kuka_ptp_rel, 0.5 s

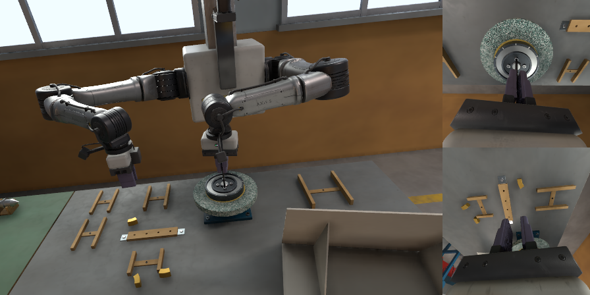R joints 105 67 -102 116 96 -89 -42, 450 -350 181, 0 0 -100, -100 0 0, 19. L joints 101 6 -96 94 101 -84 -108, 454 -82 182, -1 1 -100, -27 -96 0, 5. Torso joints 280. Base. Camera 1127 -141 627, -87 8 -49, 14 99 -9

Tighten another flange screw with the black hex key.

L: PTP_REL {A1 -2.21, A2 0.01, A3 2.57, A4 -0.13, A5 -2.48, A6 -3.11, A7 -43.89}
L: GRIP(0.0)
